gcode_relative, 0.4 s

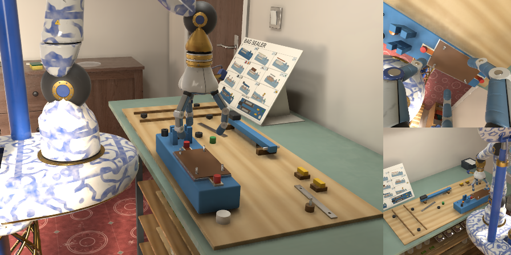R 344 -116 153, -1 0 -100, 0 -100 0, 90, tips 0 -53 147, 46 27 146, -46 27 147. Base. Camera 17 -989 470, 32 89 -32, 94 -33 2

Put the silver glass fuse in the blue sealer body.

G91 G1 X0.0 Y0.0 Z0.0 A0.0 B0.0 C0.0 S90.2
M100 (base) 3.1 -35.0 0.0
